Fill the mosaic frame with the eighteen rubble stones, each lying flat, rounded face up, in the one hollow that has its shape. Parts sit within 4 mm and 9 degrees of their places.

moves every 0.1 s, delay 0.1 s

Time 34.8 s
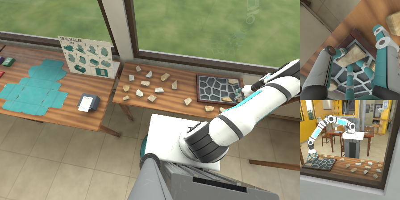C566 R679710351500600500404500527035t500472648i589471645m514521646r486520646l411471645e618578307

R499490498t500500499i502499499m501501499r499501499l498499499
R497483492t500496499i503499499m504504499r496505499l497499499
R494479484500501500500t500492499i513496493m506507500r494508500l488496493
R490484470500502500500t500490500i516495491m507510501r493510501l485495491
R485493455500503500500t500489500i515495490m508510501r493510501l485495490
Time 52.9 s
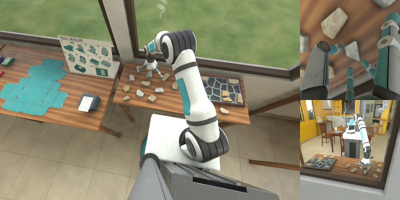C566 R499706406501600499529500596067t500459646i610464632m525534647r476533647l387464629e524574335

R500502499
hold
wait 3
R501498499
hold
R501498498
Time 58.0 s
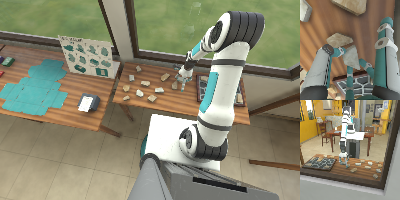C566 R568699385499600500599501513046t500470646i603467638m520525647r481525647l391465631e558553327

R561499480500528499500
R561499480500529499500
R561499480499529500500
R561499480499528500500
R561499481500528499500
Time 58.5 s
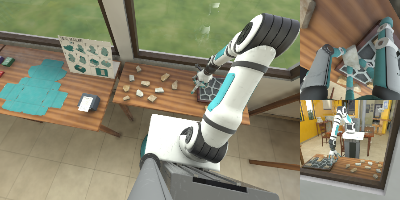C566 R601699375499600500591501459046t500470646i603467638m520525647r481525647l391465631e576553322

R561499481500528499500
R561498480500528499500
R561498480500528499500
R560499480500528499500
R560499481500528500500
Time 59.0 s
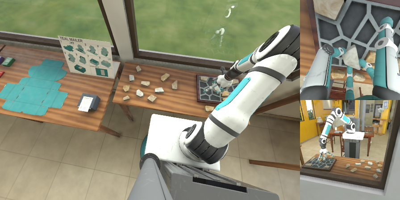C566 R634699365499600500558500418046t500470646i603467638m520525647r481525647l391465631e593556316

R560499481500528499500
R558500481500527499500
R548506484500523499500
R537511487500518499500
R521514493500510499500
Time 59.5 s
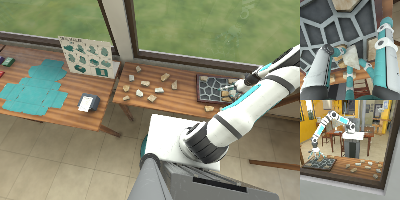C566 R665702355499600500510500401046t500470646i603467638m520525647r481525647l391465631e610568309

R508512497500504499500
R501507499
hold
R498498500500500500500
R498498500
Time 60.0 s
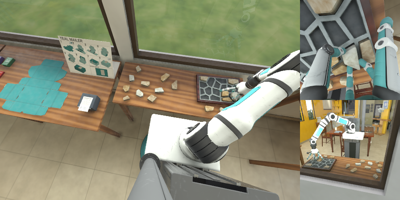C566 R668706355500600500506500400046t500470646i603467638m520525647r481525647l391465631e612571309

hold
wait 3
R497498500
hold
hold
hold
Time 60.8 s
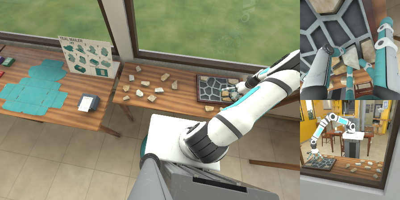C566 R667706355500600500506500400046t500470646i603467638m520525647r481525647l391465631e612571310

R499501499
R499503499
R499505499
R499506499
R499506499
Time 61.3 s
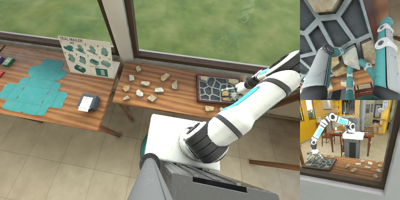C566 R667708355500600500506500400046t500470646i603467638m520525647r481525647l391465631e612572310

R499504499
R498504499i503498497m493492496r507492496l497499498
hold
hold
hold
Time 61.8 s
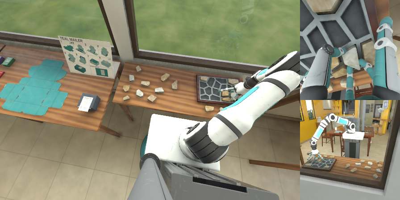C566 R667709355500600499506499400046t500470646i603466638m520526646r481525646l388464629e613573311

Rt500512495i503499498m495494498r505493498
Rt500504498i501500499m498498499r502498499
R499502498t500499500m500501500r499500500
R499501498i499500500r499501500
R499497498t500499500m501501500
R498492497r499502500
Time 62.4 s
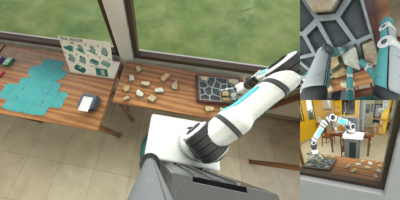C566 R667709355500600499506499400049t500468647i603466637m521526646r481525646l388464629e612573311

R493484492501503500500t500498499i502500499m502503500r498503500
R487479484500508500500t500496500m501503500r498504500
R478485473500515500500i505499496
R469494462500521500500i506498495m499501500
R464499455500524500500i507498494l499500500
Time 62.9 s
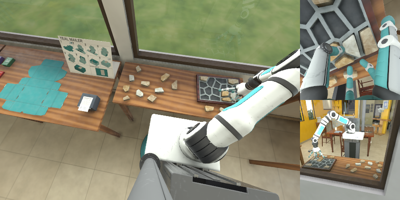C566 R662703348500600500494500400057t500464646i605466636m523529646r478529646l388464629e609563306

R463500453500525500500
R467504459500522500500i503499497
R474508468499518500500i502499498
R484512480499511501500
R492512491500505501500
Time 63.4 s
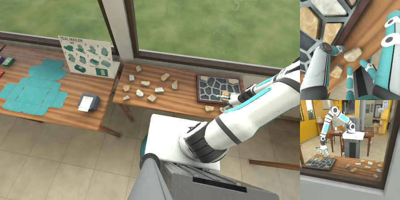C566 R645704327501600500454500411057t500464647i612464630m522530646r478530647l387464629e605552299

R497507496
hold
hold
hold
R499507499500499500500t500502500m499499500r501499500
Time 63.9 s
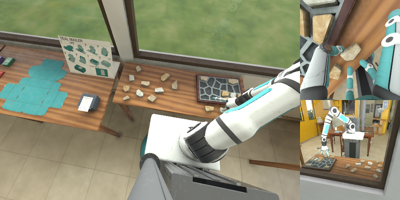C566 R643708324500600500450500413057t500464647i613463629m522530646r478530647l387464629e606554299

R499513499t500505500m497496500r503496500
R499513499500499499500
R499510499t500505500m497496500r503496500
R499505499t500505500m497496500r503496500
Rt500505500m497496500r503496500
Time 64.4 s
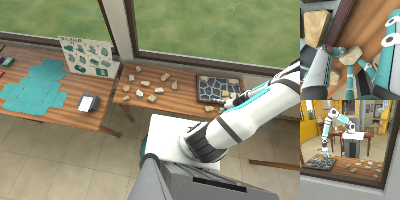C566 R643714324500600500451500413046t500470647i613463629m518525647r481525647l387464629e609558300

Rt500505500m497496500r503496500
Rt500505500m497496500r503496500
Rt500505500m497496500r503496500
Rt500500499m497496500r501500500
Rt500504498m498498499r502497498
Rt500511495i496502504m495493496r506492496l504501504
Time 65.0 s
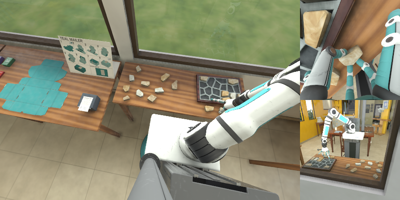C566 R643714324500600500451500413036t500474647i613463629m515520647r484522647l387464629e609558300

Rt500518492i494502505m492489493r509488493l506501505
Rt500518490i494502505m491488492r509487492
Rt500517491i494502505l506502505
Ri494502505r508486493l506502505
R500497499i494502505l506502505
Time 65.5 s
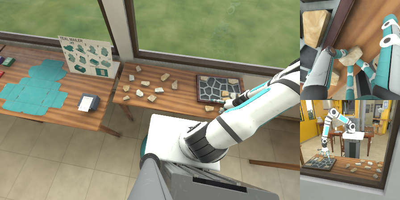C566 R643714324500600500451500413033t500476646i606466635m514520646r485521646l394465635e609558300

R500489499i494502504l506502505
R499480500500499500500i494502504m493487493l506502504
R497471502500493500500i494502504
R494469504500484500500i494502504
R491479508500470500500l503501502
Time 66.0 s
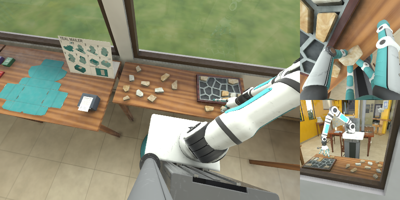C566 R642705324500600500458500409033t500476646i597468641m514520646r485521646l402468641e605552298

R487491511500458500500l505502503
R485498513500452500500
R485499514500449500500
R484499514500447500500
R484499515500447500500l502500501
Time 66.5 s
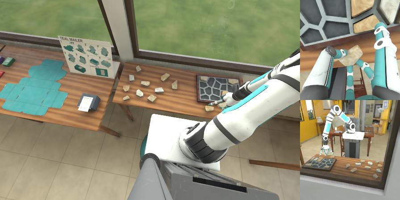C566 R634701332500600500548500412033t500476646i594470644m514520646r485521646l406470643e598548301

R484499515500447500500
R484499514500447500500
R484498514500447500500
R484498514500447501500
R484499514500447501500
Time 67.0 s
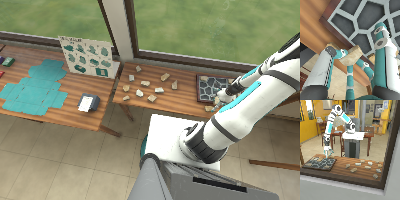C566 R626701339501600500599499483033t500476646i594470644m514520646r485521646l408470644e594548305

R484499514500447500500
R484499515501447500500
R484499515501447500500
R484499514500447500500
R485499513500449500500
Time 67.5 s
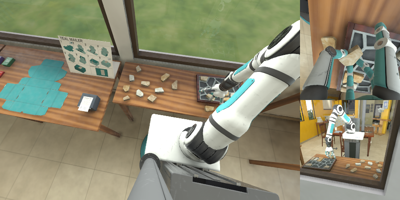C566 R618701348500600500567500574033t500476646i594470644m514520646r485521646l408470644e590548309

R488503511500457501500
R491508509500467501500
R494511505500480500500
R497511501501492500500
R499507499501498500500r507486493l501501500
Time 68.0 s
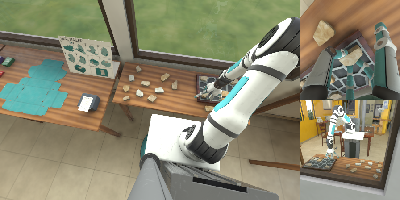C566 R613705352500600500512500599033t500476646i594470644m514520646r485521646l408470644e587551314

hold
hold
Rl502501501
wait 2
R501499499
hold
R501499499
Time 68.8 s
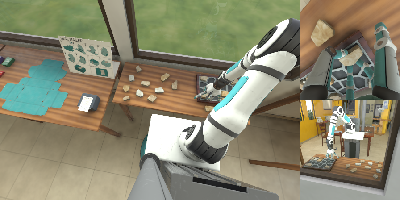C566 R613706352500600500511500599033t500476646i594470644m514520646r485521646l411471645e588552315

hold
hold
hold
R500501499
R499504499
R499505499
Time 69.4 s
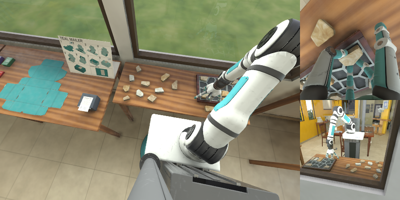C566 R613707352500600500512500599033t500476646i594470644m514520646r485521646l411471645e588552315

R500506499
R500506499
R500504499
hold
R500500499
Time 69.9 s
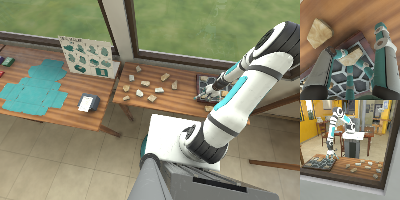C566 R613710352500600500512500599033t500476646i594470644m514520646r485521646l411471645e589555317

hold
hold
Rt500512494m495490495r505489495
R500498499t500504498m498496498r502496498
R500498499500499500500t500499500m500501500r500501500
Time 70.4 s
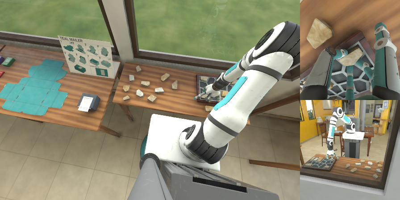C566 R613710352500600500512500599034t500475646i594470644m514520646r485521646l411471645e589555317

R500497499
R499492499m501501500r499501500
R498486500t500500499
R490478501500499500500t500498500m502502500r498502500
R478474502500498500500t500493500i506498496m504505500r496505500l492497496
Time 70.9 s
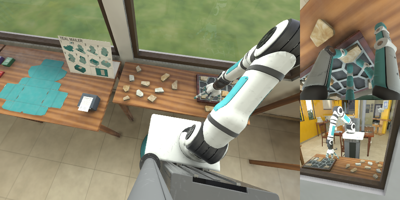C566 R612706352500600500511500599037t500474646i593470644m515521646r484523646l411471645e588553316

R461481504500496500500t500489500i511497493m506508500r494508500l487496492
R448492506500494500500t500488500i514495490m507510500r493509500l485495491
R440499507500493500500t500489500i513496490m507509500r494509500l487496491
R438499508500493500500i509497492r496505500l489496491
R437499507500493501500l492497493
